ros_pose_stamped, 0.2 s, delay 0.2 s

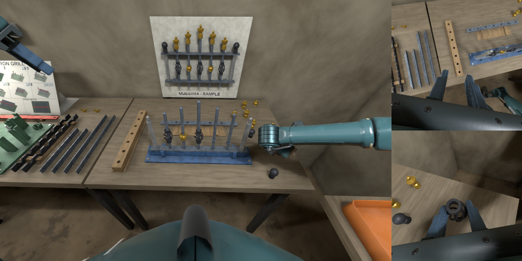R 510 -349 93, 38 -62 -69, -85 -53 1, 35. L 488 375 422, 39 -19 -90, -44 -90 0, 33. Base. Head 0 43. Camera 112 0 564, 73 0 -69, 0 -100 0
right_pose: {position: {x: 0.5101, y: -0.3491, z: 0.0934}, orientation: {x: 0.804, y: -0.446, z: 0.342, w: 0.193}}
right_gripper: {position: 0.0355}
left_pose: {position: {x: 0.4882, y: 0.3752, z: 0.4220}, orientation: {x: 0.949, y: -0.223, z: 0.217, w: 0.049}}
left_gripper: {position: 0.0335}
base: {forward: 0.0000, left: 0.0000, turn_left: 0.000}
head: {pan: -0.002, tilt: 0.755}

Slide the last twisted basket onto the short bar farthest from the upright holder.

right_pose: {position: {x: 0.4939, y: -0.3028, z: 0.1787}, orientation: {x: 0.851, y: -0.351, z: 0.359, w: 0.155}}
right_gripper: {position: 0.0000}
left_pose: {position: {x: 0.4880, y: 0.3753, z: 0.4220}, orientation: {x: 0.949, y: -0.223, z: 0.217, w: 0.049}}
